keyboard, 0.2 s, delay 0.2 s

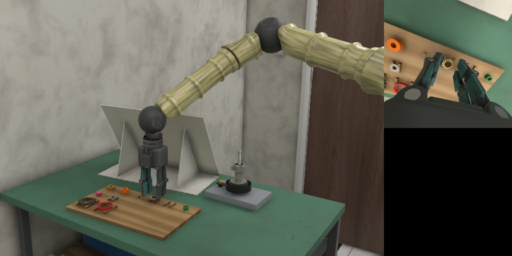R -120 563 1294, 0 100 -1, 90 0 -44, 38. Base. Camera 614, 0 27 96, 100 0 0

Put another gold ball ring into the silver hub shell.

> f2 w1
